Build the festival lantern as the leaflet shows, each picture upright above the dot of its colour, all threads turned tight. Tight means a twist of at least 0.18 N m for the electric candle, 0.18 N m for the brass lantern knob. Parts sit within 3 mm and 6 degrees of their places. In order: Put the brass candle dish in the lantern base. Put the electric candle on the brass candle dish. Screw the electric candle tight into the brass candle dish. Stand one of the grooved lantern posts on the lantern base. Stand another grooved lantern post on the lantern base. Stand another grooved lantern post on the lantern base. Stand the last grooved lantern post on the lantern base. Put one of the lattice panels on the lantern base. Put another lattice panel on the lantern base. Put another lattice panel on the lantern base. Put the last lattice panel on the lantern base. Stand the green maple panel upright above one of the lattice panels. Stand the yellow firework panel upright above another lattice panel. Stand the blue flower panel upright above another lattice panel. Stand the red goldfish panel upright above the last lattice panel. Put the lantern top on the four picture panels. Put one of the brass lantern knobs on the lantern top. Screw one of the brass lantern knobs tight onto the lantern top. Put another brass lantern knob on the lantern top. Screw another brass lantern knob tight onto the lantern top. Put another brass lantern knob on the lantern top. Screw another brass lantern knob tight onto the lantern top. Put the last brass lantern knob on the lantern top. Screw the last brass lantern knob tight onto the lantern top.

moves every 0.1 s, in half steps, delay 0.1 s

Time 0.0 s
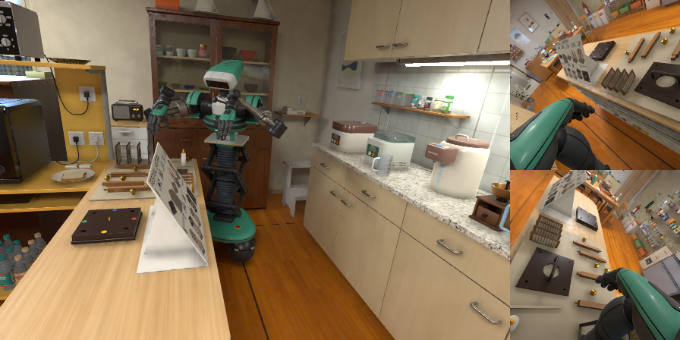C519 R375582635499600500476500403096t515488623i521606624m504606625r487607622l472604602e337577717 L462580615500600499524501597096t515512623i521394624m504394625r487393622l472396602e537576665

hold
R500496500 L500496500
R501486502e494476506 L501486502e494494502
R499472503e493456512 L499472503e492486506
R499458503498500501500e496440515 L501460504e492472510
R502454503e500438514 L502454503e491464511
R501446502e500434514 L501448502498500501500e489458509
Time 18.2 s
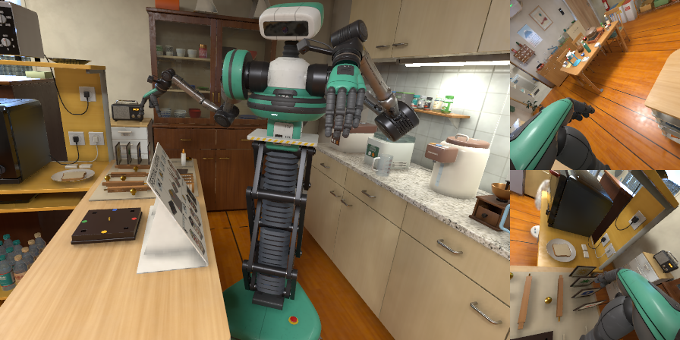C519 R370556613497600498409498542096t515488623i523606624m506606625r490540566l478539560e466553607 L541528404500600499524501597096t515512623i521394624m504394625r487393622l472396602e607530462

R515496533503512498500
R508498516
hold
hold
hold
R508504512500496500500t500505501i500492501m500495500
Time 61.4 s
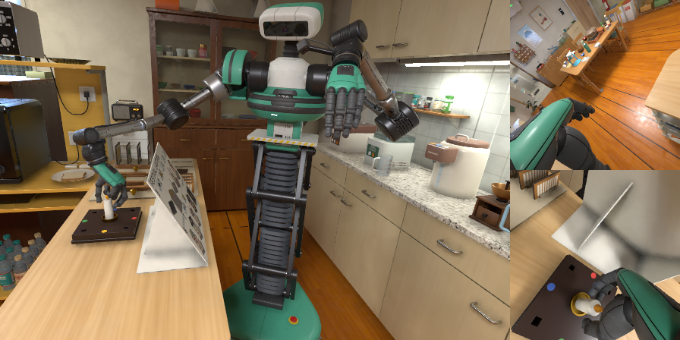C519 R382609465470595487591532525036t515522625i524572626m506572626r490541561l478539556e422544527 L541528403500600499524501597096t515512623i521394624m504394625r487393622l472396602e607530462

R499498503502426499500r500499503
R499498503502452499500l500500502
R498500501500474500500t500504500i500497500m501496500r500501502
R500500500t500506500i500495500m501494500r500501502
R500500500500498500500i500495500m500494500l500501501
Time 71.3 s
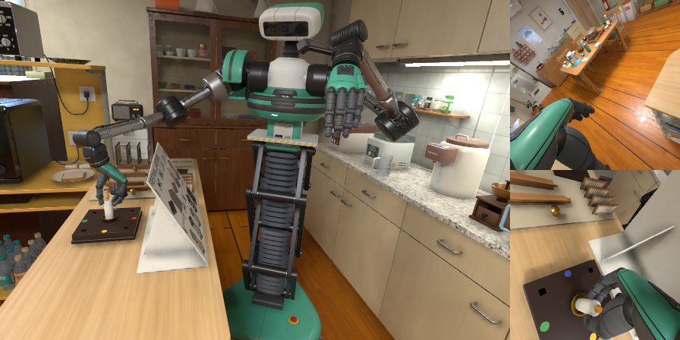C519 R382609465480595475567531567023t515528625i523566626m506566625r490540566l478539560e421542524 L541528404500600499524501597096t515512623i521394624m504394625r487393622l472396602e607530462

R502500499500502500500t501511497i500496499
R503500501500512500500t501511497i500495499m500495499r500500497l501500497
R503500501500530500500m500494498r500500497l501500498
R503500498500564500500l500500498
R504500495501594502500r500500497l500500498
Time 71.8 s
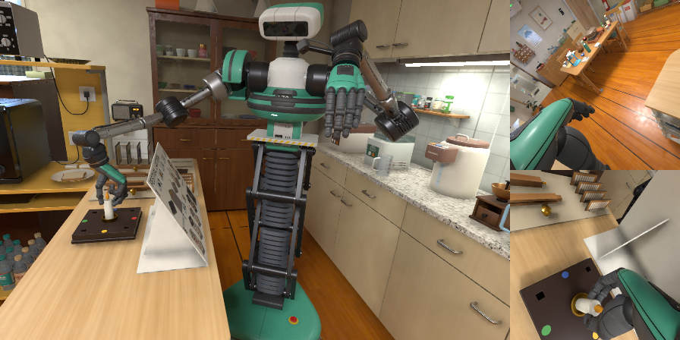C519 R382609465475595480581531550021t515529624i524565625m506566625r491540561l479539555e422542524 L541528403500600499524501597096t515512623i521394624m504394625r487393622l472396602e607530462

R504500495501610502500
R503500493498612501500r499501497l500501498
R501500494498614501500
R499500496498614501500
R498500494499614503500m500495499r500501499l500501498
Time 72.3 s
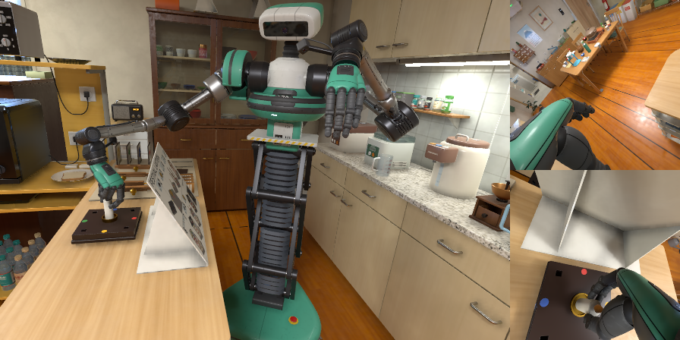C519 R382609464469595510586532460021t515529624i524565625m506566625r490541558l479540553e422548532 L541528404500600499524501597096t515512623i521394624m504394625r487393622l472396602e607530462

R498500494499612503500
R497500495499612503500
R495500496498614501500r500501499l500501499
R495500496500614500500e522530526
R496500498500606500500
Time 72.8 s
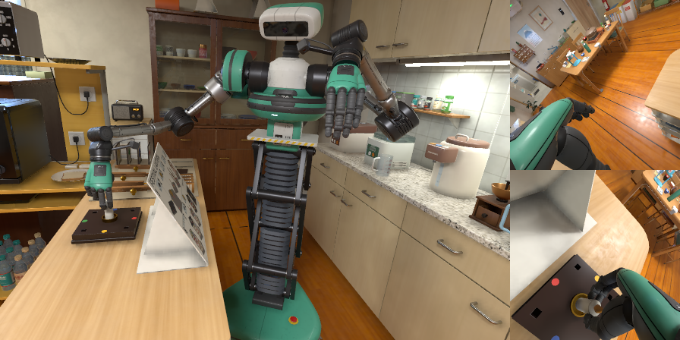C519 R382609464487595529521531407021t515529624i524565625m506566625r490542556l478542551e424554541 L541528404500600499524501597096t515512623i521394624m504394625r487393622l472396602e607530462

R497500499501568502500
R499500498501528502500
hold
hold
R500500500500492500500t501509498i499498499m500497499r500501500
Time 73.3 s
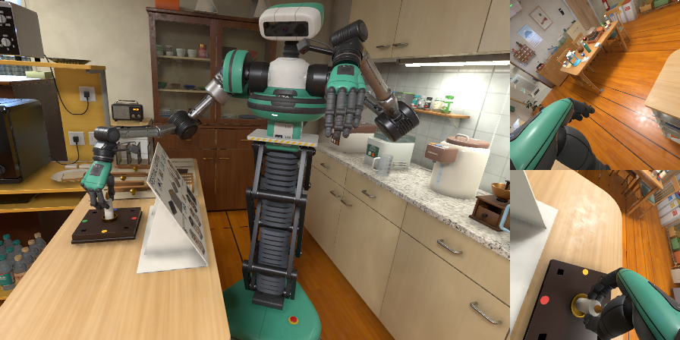C519 R382609464499595531482530406021t515529624i524565625m506565625r490542556l478542551e427557543 L542528404500600499524501597096t515512623i521394624m504394625r487393622l472396602e607530462

R500500500500482500500t500503500i500499500m500499500r500501500
R503500501502462499500t500499500i500501500m500501500r500499500
R504500499502442499500t499499500i500501500m500502500r500499500
R504500502502420499500t499498500i500502500m500502500
R504500502500404500500t499498500i500503500m500503500
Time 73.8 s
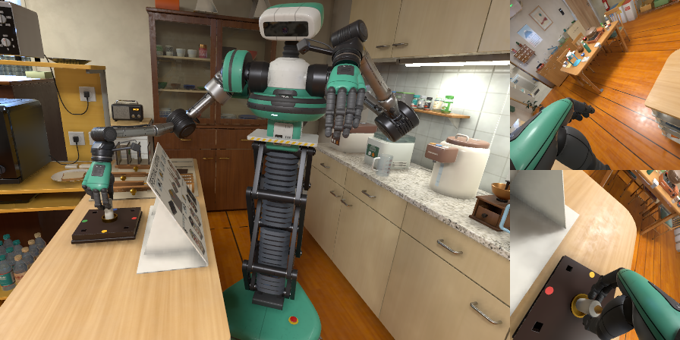C519 R382609464490595530513531406025t515526625i524566625m506567625r490542556l478542550e426556542 L541528404500600499524501597096t515512623i521394624m504394625r487393622l472396602e607530462

R504498502499396498500t500495500i500505500m500505500r500500501l500499501
R503498505499394498500r500499502l501497503
R502498506499394498500i500503500m500503500r500499506l500499504
R502500506500394500500r500499504l500499503
R501498504500396500500l501499506
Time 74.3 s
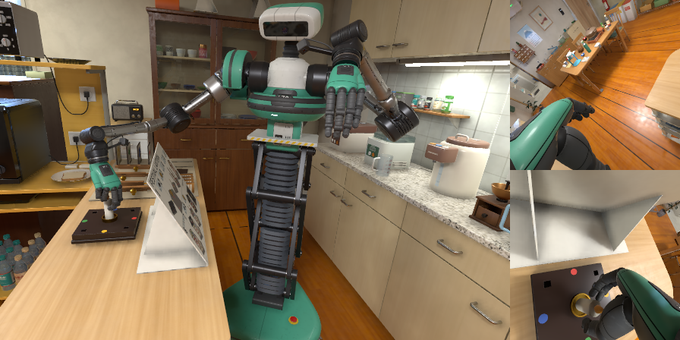C519 R382609464470595511583532453035t515522625i524571625m506572625r490541560l478540554e422549535 L541528404500600499524501597096t515512623i521394624m504394625r487393622l472396602e607530462

R499498506502396499500r500500502l501499504
R499498506502394499500l501500504
R499500506502396499500r500500502
R498500504502412499500r500500502
R498498504501430497500r500500502
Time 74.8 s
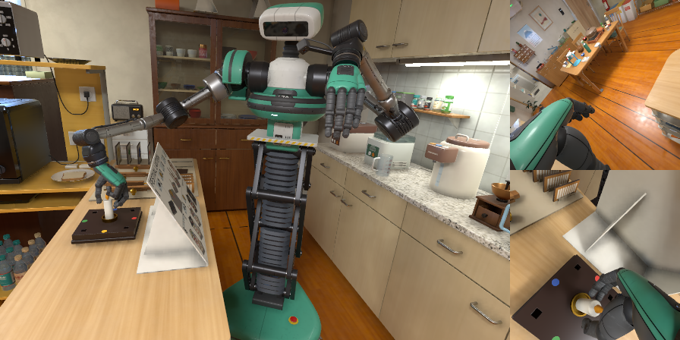C519 R382610465473595483584532544035t515522625i524572625m506572625r490541564l479539559e422542525 L541528403500600499524501597096t515512623i521394624m504394625r487393622l472396602e607530462

R498498501499454498500r500500502
R498500501500474500500t500504500i500498500m500497500
Rt500506500i500496500m500495500
Rm500495500
R500498500500500500500t500505500i500496500m500495500
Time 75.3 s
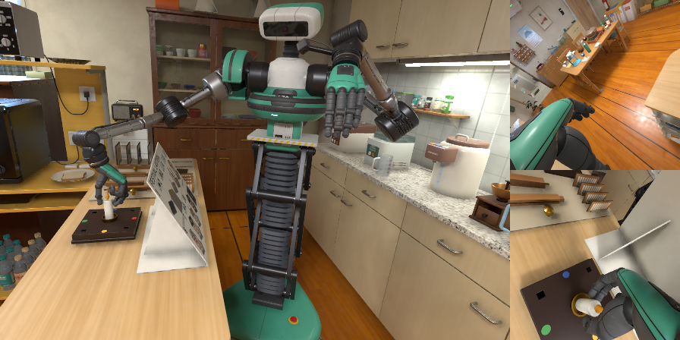C519 R382610465479595477572531562028t515526625i524569625m506569625r490541566l479539559e422542524 L541528404500600499524501597096t515512623i521394624m504394625r487393622l472396602e607530462

Rt500504500i500496500m500495500
Rt499500500i500496500
R500500500t500502499i500501500m500499499
Rt500507498i499499499m500497498l500500499
Rt501511497i499497499m500495498r500500497l500500497
Rt501512497i499495499m500494498
R500498500500502500500
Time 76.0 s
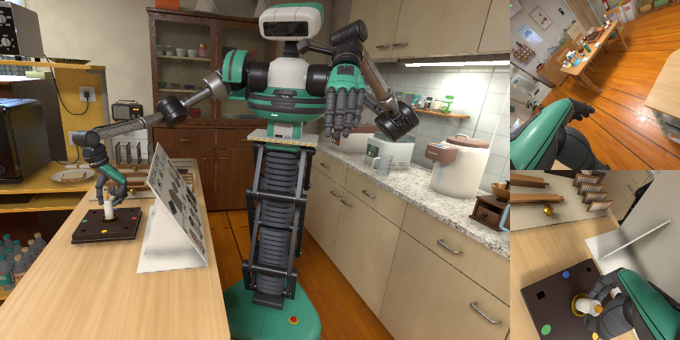C519 R382610465479595477572531562022t515529624i523566625m506566625r490541565l479539558e422541523 L541528404500600499524501597096t515512623i521394624m504394625r487393622l472396602e607530462

R502498499500514500500r500500497l501501498
R502500499498530501500t500507498i500498499m500495498l501501498
R503500498498560501500r499500497l500501498
R505500497498588501500r499500497l500500498
R504500495500602500500t501508498l500500498
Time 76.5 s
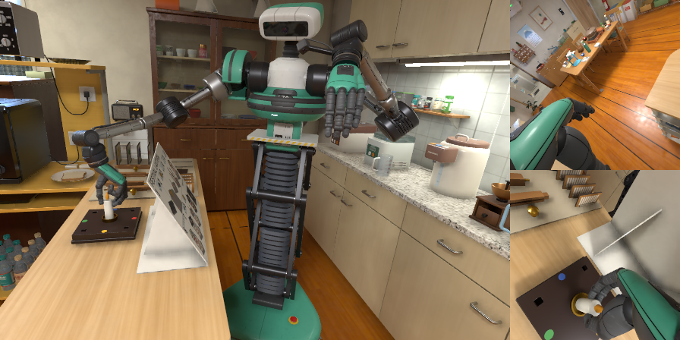C519 R382610465474595482584532544022t515529624i524565625m507566625r490541560l479540555e422542524 L541528404500600499524501597096t515512623i521394624m504394625r487393622l472396602e607530462

R501498494500604500500
R501498494501606502500i499499500m499496499r500501498l500501498
R499500496499606503500
R499500496498604501500
R497500495498604501500i500497500r500502499
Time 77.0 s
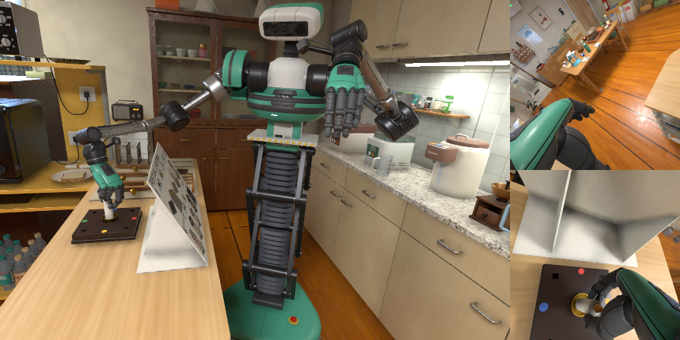C519 R382610464469595510586532460022t515529624i523566625m506566625r490541557l478541552e422548532 L541528404500600499524501597096t515512623i521394624m504394625r487393622l472396602e607530462

R497500495500606500500t501509498m500495499
R497500495501606502500
R498500497501604502500
R496500498499598503500
R497500499498564501500t501511497i499497499
